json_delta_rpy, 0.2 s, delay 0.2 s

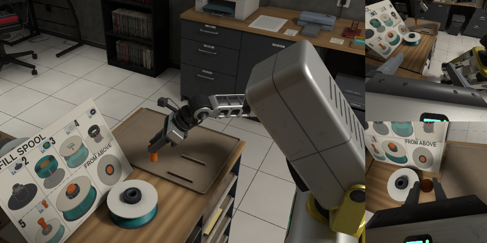R 549 -263 968, 64 23 -73, 34 -94 0, 33. L 346 276 1072, 17 -88 -44, -98 -10 -18, 110. Base. Camera 143 504 1675, 30 -76 -58, -92 -38 2

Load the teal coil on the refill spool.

{"right": {"position": {"x": 0.1, "y": 0.9, "z": 0.4}, "rotation": {"roll": -0.1, "pitch": 0.0, "yaw": 0.2}, "grip": 0.21}}
